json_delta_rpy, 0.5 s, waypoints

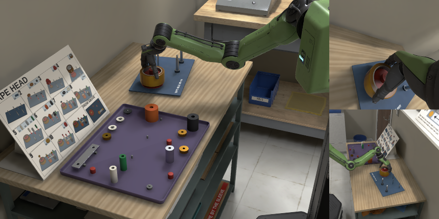R 556 -504 74, -4 1 -100, 37 -93 -2, 96, tips 16 -12 123, 21 100 125, 4 101 125, -12 98 122. Base. Camera 671 1121 918, -9 -84 -54, -99 12 -2

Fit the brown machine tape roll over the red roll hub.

{"arm": {"position": {"x": 0.5, "y": 0.2, "z": -5.0}, "rotation": {"roll": 0.0, "pitch": -0.1, "yaw": 0.0}, "grip": 0.86, "thumb": {"thumb_x": -1.0, "thumb_y": 17.0, "thumb_z": 4.0}, "index": {"index_x": -1.0, "index_y": -9.0, "index_z": 2.0}, "middle": {"middle_x": 0.0, "middle_y": -6.0, "middle_z": 1.0}, "ring": {"ring_x": 1.0, "ring_y": -2.0, "ring_z": 0.0}}}
